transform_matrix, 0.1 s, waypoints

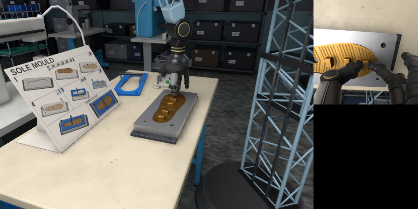R 431 -113 64, 0 -1 -100, -56 -83 1, 9, tips 0 -18 175, 30 95 176, 0 15 177, -30 96 176. Camera 773 834 454, -23 -88 -42, -97 26 0
matrix: 0.831 -0.556 0.002 0.431 -0.556 -0.831 -0.010 -0.113 0.007 0.007 -1.000 0.064; gripper: 0.009; thumb: 0.000 -0.018 0.175; index: 0.030 0.095 0.176; middle: 0.000 0.015 0.177; ring: -0.030 0.096 0.176

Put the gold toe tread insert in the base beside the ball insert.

matrix: 0.831 -0.556 -0.002 0.431 -0.556 -0.831 -0.009 -0.113 0.003 0.008 -1.000 0.057; gripper: 0.000; thumb: 0.000 0.010 0.160; middle: 0.000 -0.027 0.151
